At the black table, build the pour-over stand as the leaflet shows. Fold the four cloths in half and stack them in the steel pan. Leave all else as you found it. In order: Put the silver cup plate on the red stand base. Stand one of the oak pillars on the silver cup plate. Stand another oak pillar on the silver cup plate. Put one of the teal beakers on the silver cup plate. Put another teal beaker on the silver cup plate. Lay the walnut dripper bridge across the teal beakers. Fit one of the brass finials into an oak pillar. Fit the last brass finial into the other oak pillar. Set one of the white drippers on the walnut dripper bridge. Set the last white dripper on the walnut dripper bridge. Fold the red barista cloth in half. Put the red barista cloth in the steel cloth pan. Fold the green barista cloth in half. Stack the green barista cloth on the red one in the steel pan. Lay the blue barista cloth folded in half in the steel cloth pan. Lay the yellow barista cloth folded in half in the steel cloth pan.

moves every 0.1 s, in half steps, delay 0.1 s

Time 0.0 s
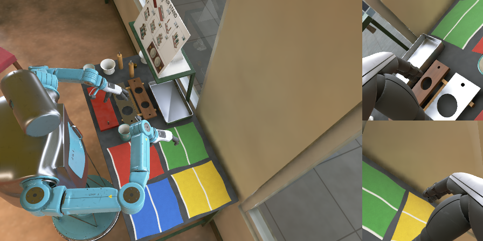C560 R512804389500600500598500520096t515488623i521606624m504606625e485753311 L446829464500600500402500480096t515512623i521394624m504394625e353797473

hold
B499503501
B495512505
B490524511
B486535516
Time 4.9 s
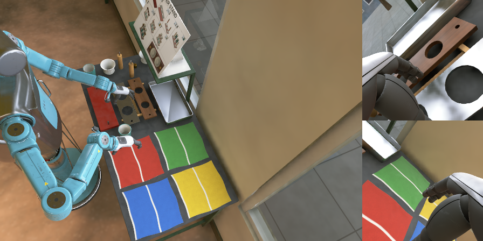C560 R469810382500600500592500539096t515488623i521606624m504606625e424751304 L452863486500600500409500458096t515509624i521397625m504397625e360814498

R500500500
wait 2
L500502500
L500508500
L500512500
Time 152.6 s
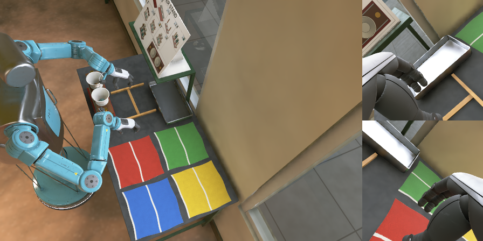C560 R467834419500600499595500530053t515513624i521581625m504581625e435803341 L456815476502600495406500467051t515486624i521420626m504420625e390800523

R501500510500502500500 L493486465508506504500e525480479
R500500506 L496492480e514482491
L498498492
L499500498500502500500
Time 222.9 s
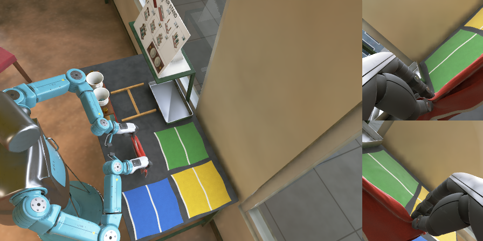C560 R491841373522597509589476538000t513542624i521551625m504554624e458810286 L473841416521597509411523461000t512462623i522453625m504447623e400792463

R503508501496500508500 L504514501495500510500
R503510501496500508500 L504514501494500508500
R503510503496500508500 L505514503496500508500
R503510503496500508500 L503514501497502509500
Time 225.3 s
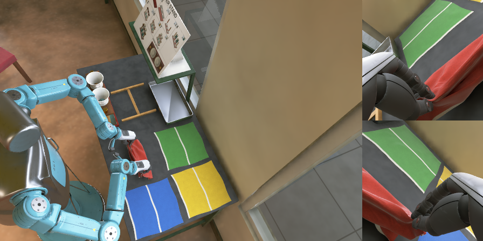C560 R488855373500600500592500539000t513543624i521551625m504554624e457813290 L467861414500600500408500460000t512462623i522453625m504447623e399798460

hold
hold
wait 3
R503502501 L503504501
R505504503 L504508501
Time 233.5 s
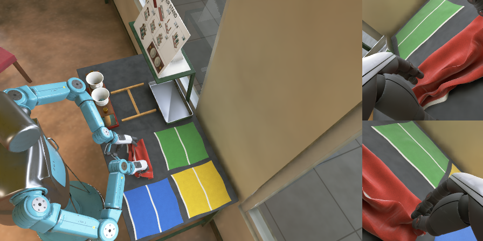C560 R485864376500600500592500539000t513543624i521551625m504554624e455817293 L464866411503600501408503461093t515507624i521399625m504400625e397803459

hold
hold
hold
L503500501t500495500i500506500m500505500
L504500501t500490500i500511500m500511500
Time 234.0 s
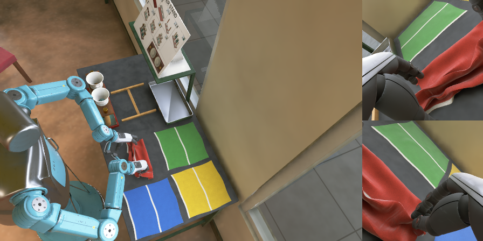C560 R485864376500600500592500539000t513543624i521551625m504554624e455817293 L464863411503600501408503461091t515506625i521401626m504400625e397802460

L507500502t500489500i500511500m500512500
L508500504t500490500i500511500m500512500
L508500504t500490500i500511500m500512500
L508500504t500490500i500511500m500512500
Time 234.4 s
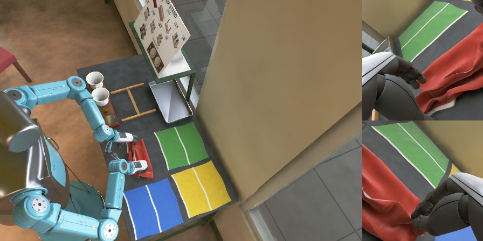C560 R485864376500600500592500539000t513543624i521551625m504554624e455817293 L465863412503600501408503461065t515494625i521414626m504414626e397802460

L510500505t500491500i500511500m500512500
L510500505t500491500i500512500m500513500
L509500503t500491500i500513500m500513500
L508500504t500490500i500506500m500506500
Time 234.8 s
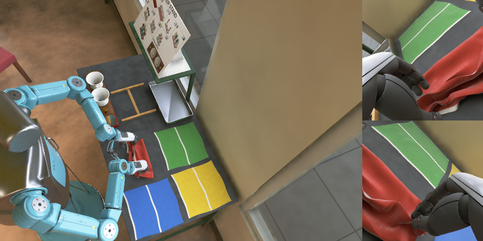C560 R485864376500600500592500539000t513543624i521551625m504554624e455817293 L467863413502600501408503461039t515483625i521429626m504430626e398801460

L508500506t500489500i500506500m500505500e504492501
L508500506t500497499i500504499m500503499
L510500505t501486496i499513497m501507498
R500502500 L510500505t500496500i500501500m500501500
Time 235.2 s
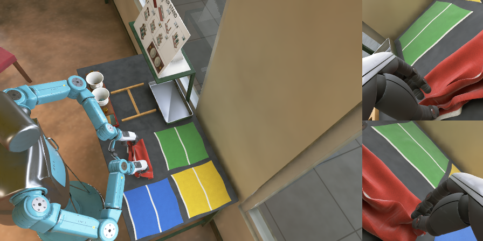C560 R485864376500600500592500539000t513543624i521551625m504554624e455817293 L469863414503600501408503461018t516472624i521439625m504438625e399800459

L510500505t501488497i500506498m500503499
L508500506t499504501i501495501m500498501
L508500504t499503501
L508500504
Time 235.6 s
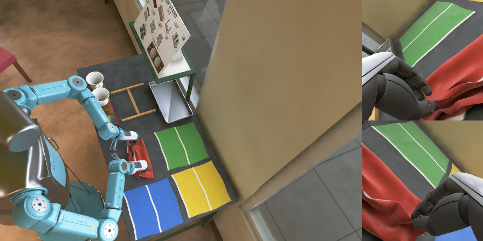C560 R485864376500600500592500539000t513543624i521551625m504554624e455817293 L471863415502600501408503461012t516466623i521440624m504439625e399800459

L505500503m500499500
hold
L503500501
hold
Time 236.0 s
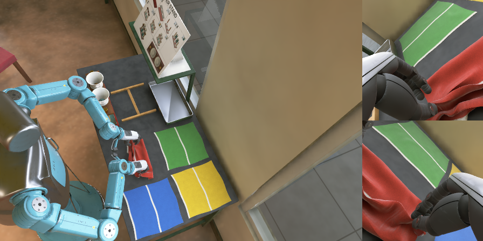C560 R485864376500600500592500539000t513543624i521551625m504554624e455817293 L472863415503600501408503461017t515470624i521437625m504437625e399800459

L500500500
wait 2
L500500500
hold
L500502500
L500506500
L500510500
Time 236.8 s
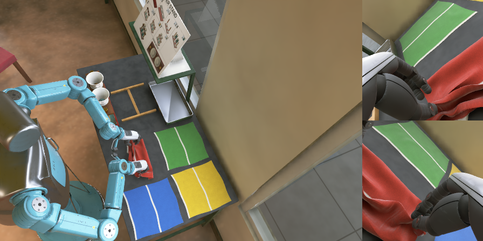C560 R485864376500600500592500539000t513543624i521551625m504554624e455817293 L472864415503600501408503461017t515470624i521437625m504437625e399800459

L500514500
L500518500
L500520500
L500520500
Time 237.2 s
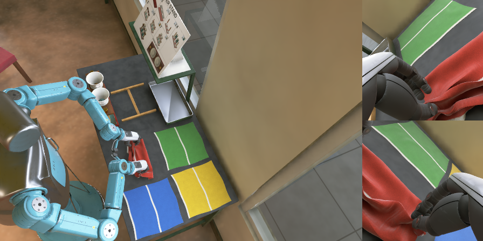C560 R485864376500600500592500539000t513543624i521551625m504554624e455817293 L472867416502600501408502461017t515470624i521437625m504437625e399802458

L500518500
L500516500
L500512500
hold
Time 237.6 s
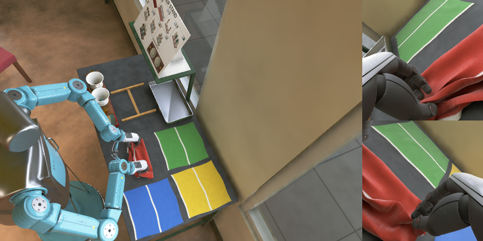C560 R485864376500600500592500539000t513543624i521551625m504554624e455817293 L472870416502600501408503461017t515470624i521437625m504437625e399803457

L500502500
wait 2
L500502500
L500504500
L500504500
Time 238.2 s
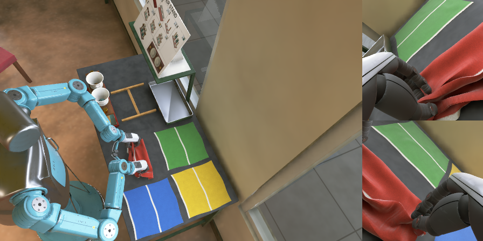C560 R485864376500600500592500539000t513543624i521551625m504554624e455817293 L472871416503600501408503461017t515470624i521437625m504437625e399804457

L500504500
L500506500
L500506500
L500506500
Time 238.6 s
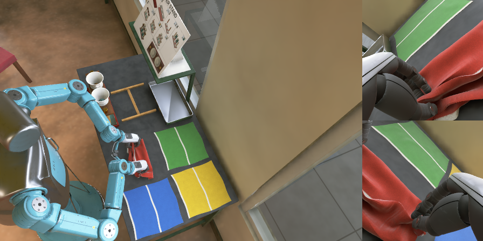C560 R485864376500600500592500539000t513543624i521551625m504554624e455817293 L472872415503600501408503461017t515470624i521437625m504437625e398804457

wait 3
Lt501499500
hold
Lt502499500
hold
hold
L501504502501500502500
L501506502499500504500
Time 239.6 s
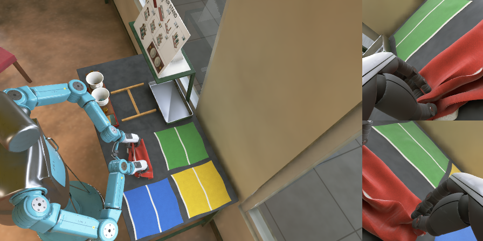C560 R485864376500600500592500539000t513543624i521551625m504554624e455817293 L472872415502600501408502461017t515469624i521437625m504437625e399804456

L501506502497500505500
L501504502497500505500
L501504502498500507500
hold
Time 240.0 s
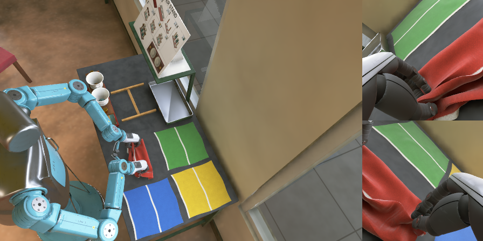C560 R485864376500600500592500539000t513543624i521551625m504554624e455817293 L472872415498600499408498461017t515469624i521437625m504437625e399804456

L500506500499500503500
L500506500
Lt501502500i499497500m500497500
L497506499t501503500i499496500m500496500
L495506497t501506501i499493501m500493501
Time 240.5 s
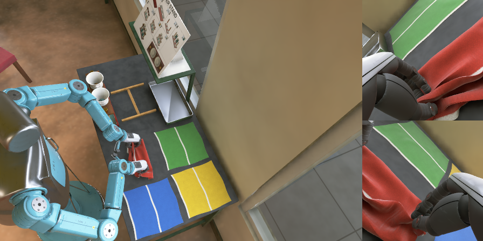C560 R485864376500600500592500539000t513543624i521551625m504554624e455817293 L472872416497600498408496461018t515470624i521437625m504437625e400803456

L492506496t501506501i500493501m500494501
L491506497t501509501i500491501m500492501
Lt501510501i501491501m500493501
L493506498500500500500t500511500i501491500m500492500
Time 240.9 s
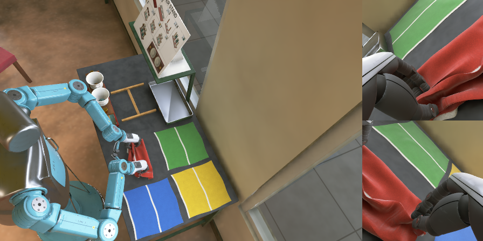C560 R485864376500600500592500539000t513543624i521551625m504554624e455817293 L471872415497600498408497461027t516473624i521432625m504431625e399804456

L493508498t500510500i501491500m500492500
L493508498t500509499i500490500m500492500
L493506498500500500500t499508500i500490501m500492501
L493506498t499509499i500489500m500491501
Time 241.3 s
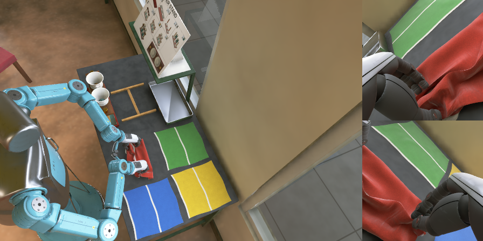C560 R485864376500600500592500539000t513543624i521551625m504554624e455817293 L470872414497600499408497461041t516482624i521427625m504425624e399804457

L496506499t499507500i501490500
L496506499502500499500t499507500i501488500m500491501
L496506499
L496506499t500505500i500491500m499490501
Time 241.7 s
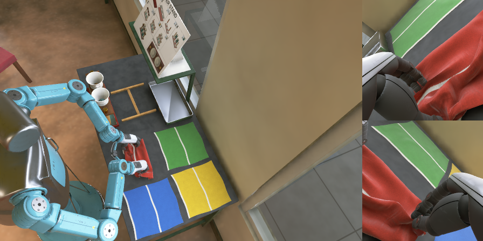C560 R485864376500600500592500539000t513543624i521551625m504554624e455817293 L469872414498600499408498461056t515490624i521418625m504420624e398804457

L494506500i500495500
L493506498t500506500i500499500m500489501
L493506498i500504500
L494508500500500500500t500506500i500503501m500489501
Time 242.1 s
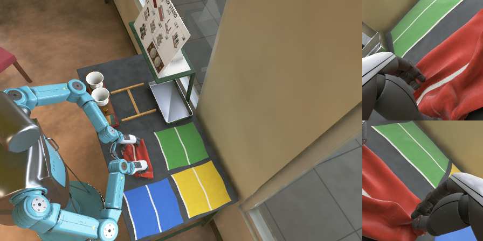C560 R485864376500600500592500539000t513543624i521551625m504554624e455817293 L468872413499600500408499461067t515494624i521410625m504414625e398805457

L494508500m500490501
L493508498t500507499i500498500m500488500
L491508499
Lt500505500
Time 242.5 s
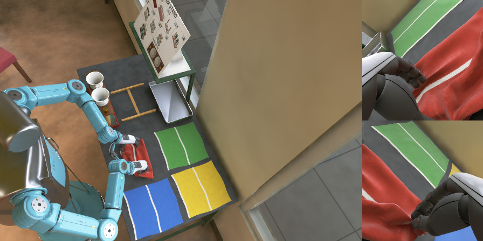C560 R485864376500600500592500539000t513543624i521551625m504554624e455817293 L467872413500600500408500461071t515497624i521411626m504410625e397805457

Lt500500501i500501500m500495501
L498506501t500489501i499506500m500503501
Lt501479500i499513500m500508500
Lt502468497i499518499m500513499
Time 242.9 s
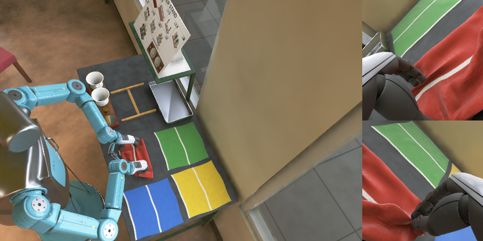C560 R485864376500600500592500539000t513543624i521551625m504554624e455817293 L466872413499600500408499461074t515498624i521412625m504406625e397805457

Li500515499m500513499
L498506501500500500500t501485498i500510499m500511500
Li500508499m500510500
Lt499503501i500506500
